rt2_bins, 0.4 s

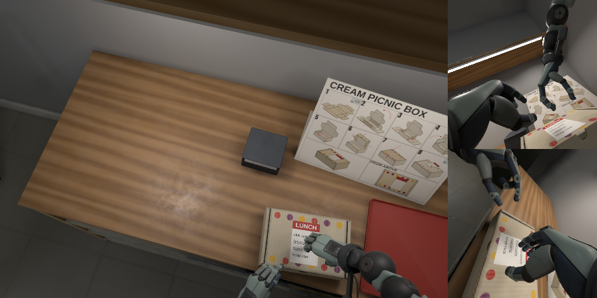R 540 -71 995, -4 -8 -100, 42 91 -8, 44, tips 13 12 105, 18 68 105, 4 69 106, -11 67 102. L 472 24 1016, 74 -53 -41, -52 -8 -85, 15, tips 13 -20 104, 13 -59 105, 6 -37 62, -9 -34 55. Base. Camera 394 145 1952, 36 9 -93, 25 -97 0

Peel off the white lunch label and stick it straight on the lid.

0 116 67 147 128 128 128 121 128 128 128 128 128 128 128 127 127 128 128 128 128 127 128 128 128 128 208 128 128 128 128 128 128 128 128 128 128 128 128 128 128 128
